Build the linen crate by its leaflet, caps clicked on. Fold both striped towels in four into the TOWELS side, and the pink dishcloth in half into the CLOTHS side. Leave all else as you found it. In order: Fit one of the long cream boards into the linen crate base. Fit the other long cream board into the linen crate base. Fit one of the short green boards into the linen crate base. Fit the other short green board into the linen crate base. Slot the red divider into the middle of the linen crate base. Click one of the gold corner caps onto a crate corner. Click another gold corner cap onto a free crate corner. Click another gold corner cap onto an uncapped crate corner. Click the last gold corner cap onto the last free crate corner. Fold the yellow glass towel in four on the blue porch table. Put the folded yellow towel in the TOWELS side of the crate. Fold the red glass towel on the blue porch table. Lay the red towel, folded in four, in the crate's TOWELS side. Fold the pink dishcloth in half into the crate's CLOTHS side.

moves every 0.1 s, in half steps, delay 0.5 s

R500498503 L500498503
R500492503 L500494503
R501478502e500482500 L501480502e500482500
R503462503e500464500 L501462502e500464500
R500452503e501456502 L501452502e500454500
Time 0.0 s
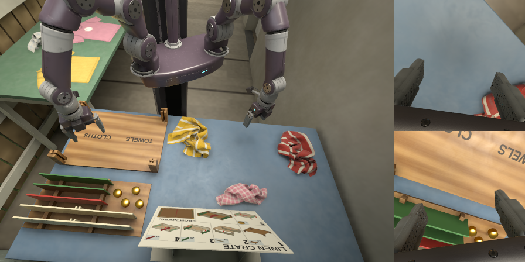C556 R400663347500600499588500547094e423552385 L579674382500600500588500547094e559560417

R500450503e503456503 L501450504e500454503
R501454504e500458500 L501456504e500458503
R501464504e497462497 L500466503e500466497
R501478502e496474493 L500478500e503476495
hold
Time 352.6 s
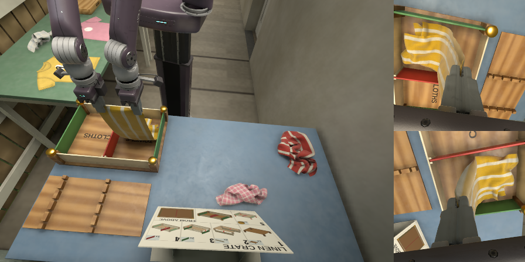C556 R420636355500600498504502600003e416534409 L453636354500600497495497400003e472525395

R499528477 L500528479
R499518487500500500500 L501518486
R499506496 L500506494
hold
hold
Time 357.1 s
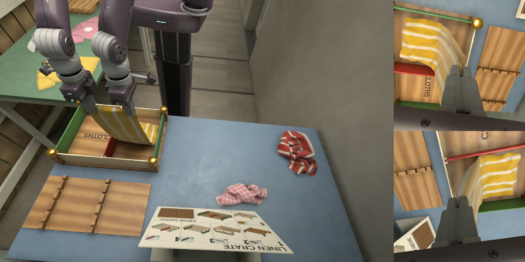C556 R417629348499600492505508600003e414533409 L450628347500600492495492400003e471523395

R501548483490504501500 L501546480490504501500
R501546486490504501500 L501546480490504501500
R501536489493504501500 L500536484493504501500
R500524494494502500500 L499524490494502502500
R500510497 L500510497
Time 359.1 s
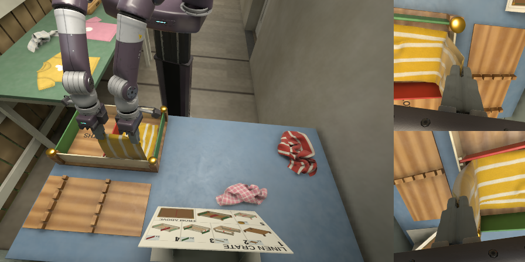C556 R418655340498598481512519598003e415554405 L450655336498598482489482402003e470545388

R501536544507502499500 L502536541507502499500
R501538544507502499500 L503538543507502499500
R503536543507502499500 L503536540506502498500
R503536543506504500500 L503536540504502499500
R501538544504504499500 L502536538506502500500
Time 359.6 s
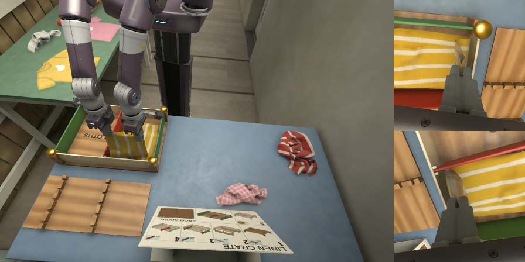C556 R419665351499600490514510599003e415559405 L451665346499600490486490401003e469551388

R501538544504502499500 L503538543506502500500
R503536543504502499500 L503538540504504499500
R503536543504502499500 L503538540504504499500
R503538543504502499500 L500536540504502499500
R503536543 L502536541
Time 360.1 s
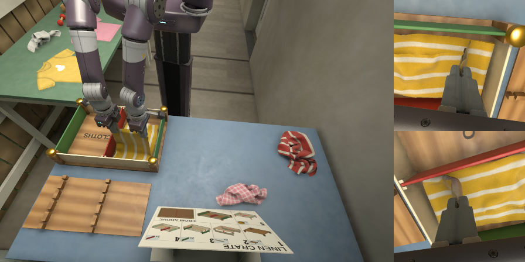C556 R419677362499600496517504599003e416564406 L451676357500600496484496401003e467558390

R502536541 L503536540
R503538543 L503536543
R503534540 L503534540
R502528533 L502528533
R500518524 L500518521
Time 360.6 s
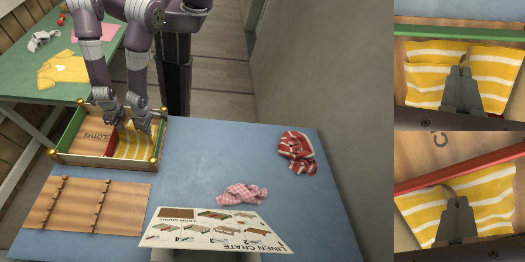C556 R420687373500600500518500598003e416570408 L452687368500600500482500402003e465566392

R499508511 L502508511
L501502504
R501498502
hold
hold
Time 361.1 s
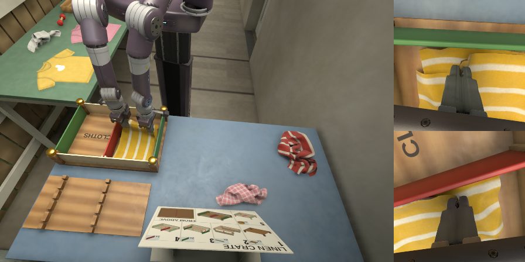C556 R420696382500600500518500598003e417575410 L452696377500600500482500402003e463572395

R501502507498500501500 L501502507497500500500
R501508513496500501500 L501508513496500501500
R500514518493500501500 L502514517491502502500
R500518521489500502500 L502518520489502502500
R500518521487500503500 L500518524489500502500
R502516520489500502500 L501518526489500502500
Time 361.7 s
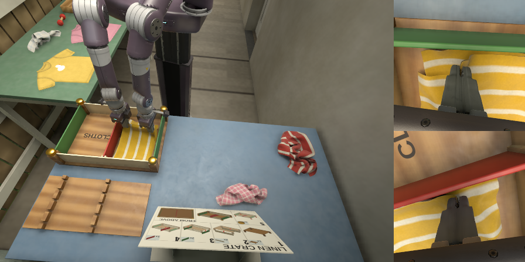C556 R420697383500600499518501598003e417576410 L452697377500600499482499402003e462573395

R500514518490500501500 L502514520491500502500
R501508513493500501500 L502508514494500502500
R501504507
R500500503498502501500
L501500502
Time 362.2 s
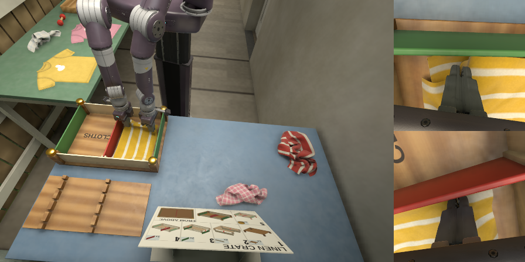C556 R420702388498600491518509598003e418579416 L452702382499600491482490402003e465579407

hold
hold
L501492507502500499537
L502486511504498499500
L501486510504496499500
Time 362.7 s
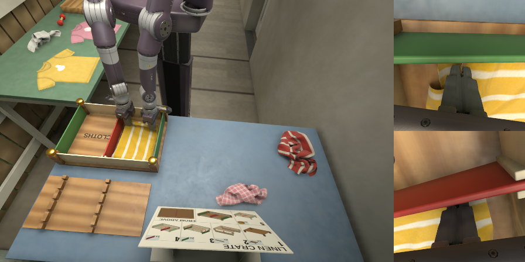C556 R421704390498599487518514597003e418582421 L452704384497599487482487403003e467581411

L501486507507498499500
L501486507509498498500
L501486504507496499500
L501488504507496499500
L502486506509498498500
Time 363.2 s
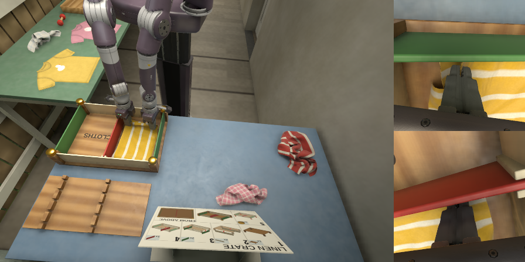C556 R421704390498599486518514597003e418582421 L452702385498599489483488402003e466578409

L501486507509498498500
L501488507507498499500
L502492506
L503496503
hold
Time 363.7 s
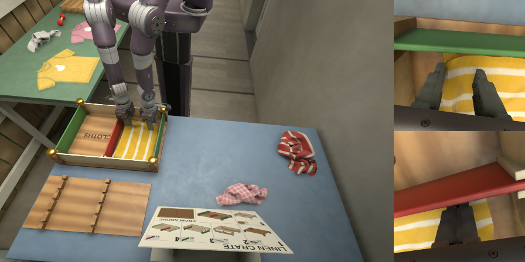C556 R421704390498599487518514597003e418582421 L453699386499600496486496401040e461573400

hold
R500498503 L501500507505498496460e500504503
L496500517511496498500e500506503
R497500503 L488502529520494501500
R494500502 L484504533524494500500
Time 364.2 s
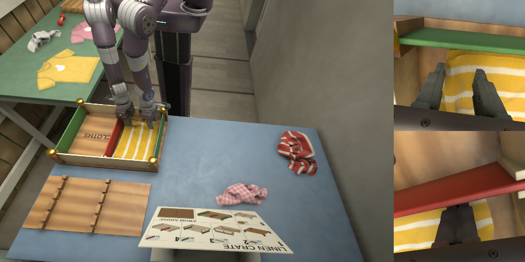C556 R420704390498599487518514597003e418582421 L453697387500600500487500401040e458570395

L485508532523494499500
R496498501 L485512529523492499500
R496498501 L489518521518494500500
R497498503 L492522515513496499500
R497498503 L497520508
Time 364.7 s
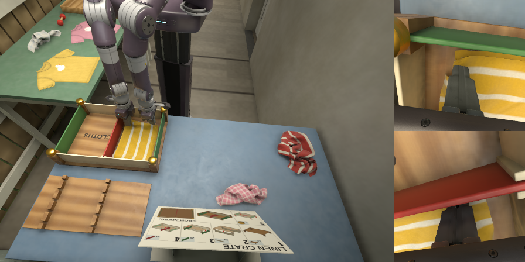C556 R420704390498599487518514597003e418582421 L451698391501599511490511401000e458573396

L500514503500498500500
L498506501500498500500
hold
L501498502
hold
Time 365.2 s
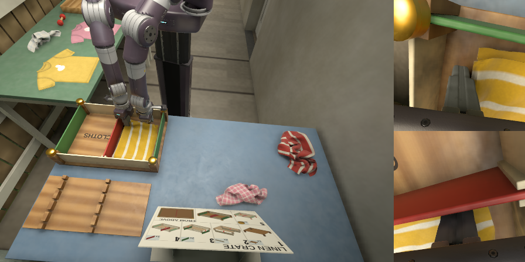C556 R419704390498599486518514597003e417581421 L448702397502596527495528404000e458581397

hold
L499502498
L497506497
L497508497
L499508498
L500508500
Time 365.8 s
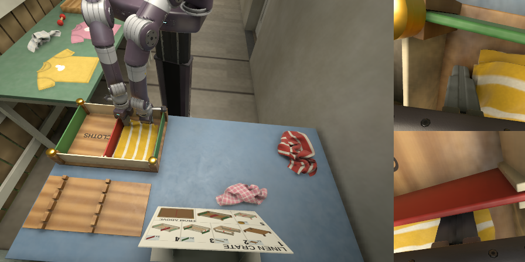C556 R419704390498599486518514597003e417582421 L448704397502596528496528404000e458582397

L501508502
L501510502
L498510501
L501498502
hold
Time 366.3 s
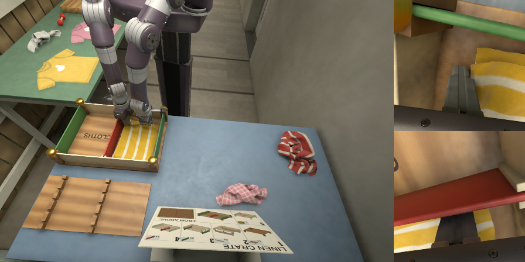C556 R419704390498599486518514597003e417581421 L447706396502596528496528404000e459585398

hold
hold
hold
hold
hold
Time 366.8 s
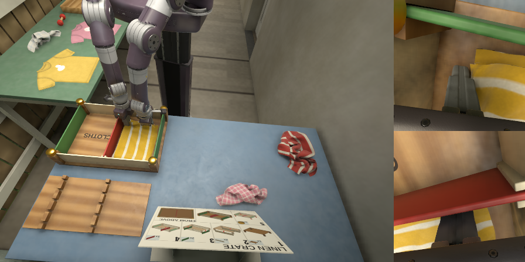C556 R419704390498599486518514597003e417582421 L447707396501596528496528404000e459586398

L507500502
L513500502
L517500501
L520500501
L520500501
L520500501
L521500503
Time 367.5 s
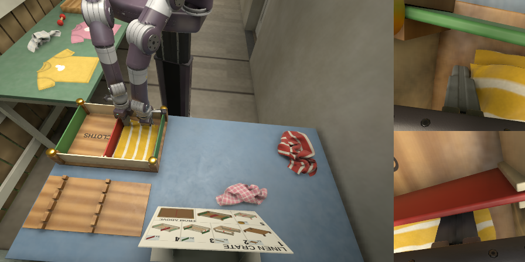C556 R418704390498599486518514597003e417581421 L448707396501596528496528404000e460586397

L520500504
L518500503
L517500501
L513500502
L507500502
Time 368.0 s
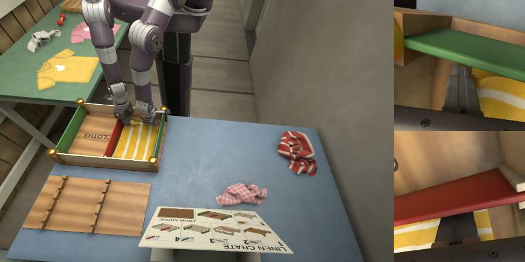C556 R419704390498599486518514597003e417582421 L453707396501596528496528404000e462585396

hold
hold
hold
L500486503
L500472503498500501500
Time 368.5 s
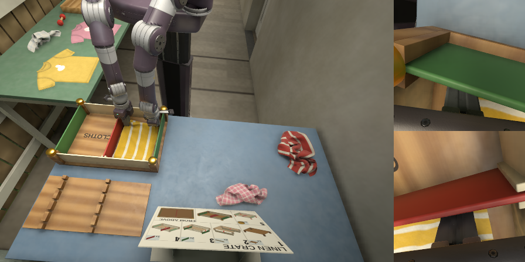C556 R419704390498599486518514597003e417582421 L456707396501596528496528404000e464585395

L498460501
L496454498
L496460498
L499474498
L500486500
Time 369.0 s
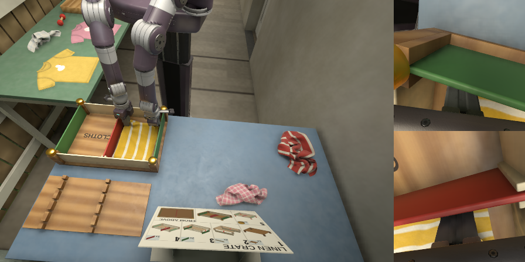C556 R419704390498599487518514597003e417581421 L457705396501596527496527404000e464582394

hold
hold
hold
R500498503500500500527 L500500503500500500530
hold
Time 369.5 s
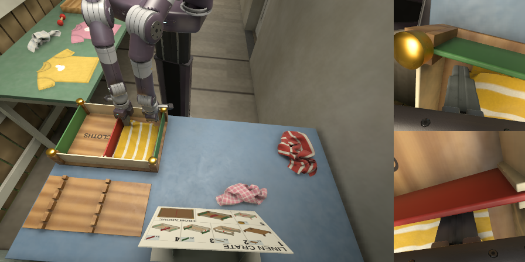C556 R419704390498599486518514597003e417582421 L456696395501596527496527404000e463573393

L501498502
hold
R501498502
hold
hold
hold
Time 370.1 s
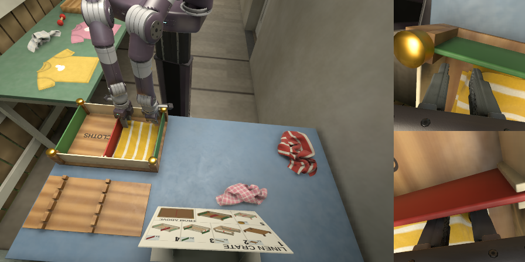C556 R418704390498599487518514597030e417581421 L456696395501596527496527404030e463573393

R501488504 L501488502497502500500
R502472509504502499500 L504468499493502501500
R505452509509504498500 L509448495490502501500
R508432506510506496500 L515430492486504502500
R517424501510508496500 L526424490483506502500
R530426495511510498500 L543430489484508500500
R542434487510512499500 L558442487487508501500
R554440479506514498500 L569450485490508501500
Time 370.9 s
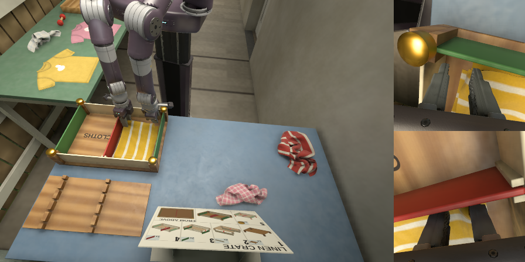C556 R419700391498599489520511597030e417575418 L457692394501597524495524403030e463566392

R558446475504516499500 L574456488492508499500
R558448473503516500500 L574458491492508499500
R558448473503516500500 L573458489493508501500
R557448474502516499500 L573458489494508500500
R561450473502518499500 L576458489493510498500
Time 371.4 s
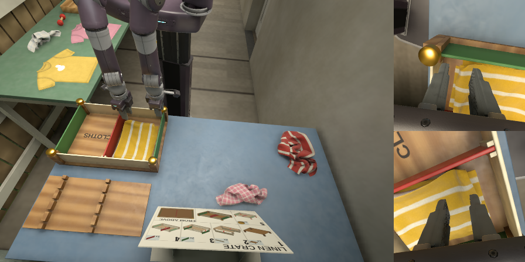C556 R426680388500600497529503596030e424556410 L467674390500600510488510401030e473546393

R563458474502518499500 L574460488493512498500
R567464476502520499500 L576466492497514500500
R571468478502520499500 L577470491497514500500
R574470481500520500500 L577470491499516498500
R572472482500522500500e520504504 L578470492500516500500e565474489
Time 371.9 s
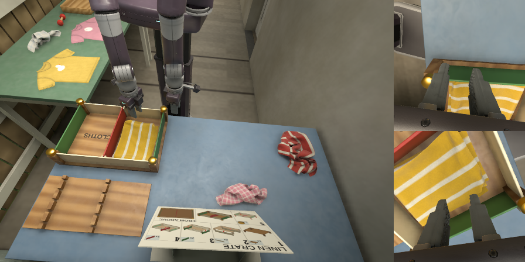C556 R443666381500600499544501590030e434547411 L488662386499600503481502402030e491534394

R571472481499522498500e535510504 L578472492500516500500
R571472481500520500500e535514504 L579472490500518500500
R562474483500518500500e530518503 L570474492500516497500
R546480489499514498500 L553480496500510497500
R527488495499508498500 L531486496502506499500
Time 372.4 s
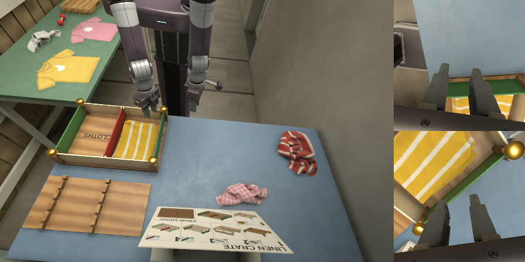C556 R463657374500600500560500580030e444546413 L509652382499600500467500406030e510526395

L511494498
hold
R497498503 L497498503499500498500
hold
hold
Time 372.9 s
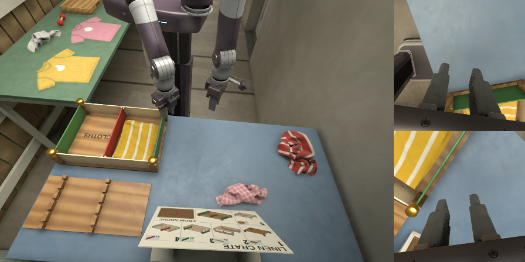C556 R480651369500600500573500568030e451550414 L528646379499600500456499410030e521522398

B500502500
L500498503 B500507501
B500515501
B499523502
B499530503
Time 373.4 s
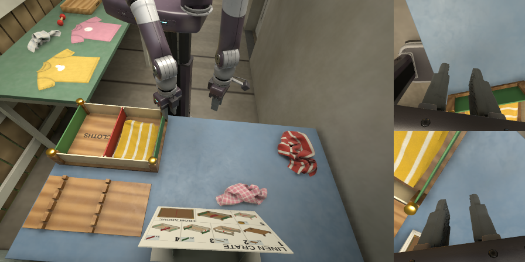C556 R480651369500600500573500568030e451550414 L528646379500600500455500411030e521522398

B499536504
B499542504
B498548505
B498552505
B498555505
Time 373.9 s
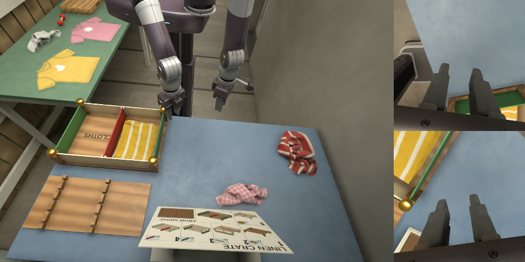C556 R488651367500600500573499569030e461550412 L536646378500600500455500411030e532522396

B498557506
B498560506
B498561506
B498560506
B498558506
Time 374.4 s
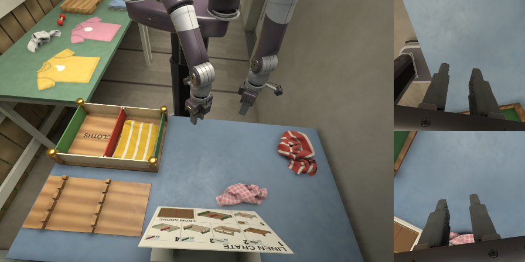C556 R515651362500600500572500570030e488550406 L563646373500600500457500410030e559522392

B499555505
B499551505
B498547505
B498542504
B499536503
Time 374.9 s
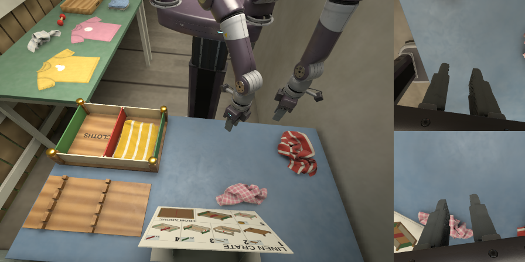C556 R551651356500600500570500571030e523550400 L599646368500600500459500409030e594522387

B500529503
B500522503
B499515502
hold
B500502500
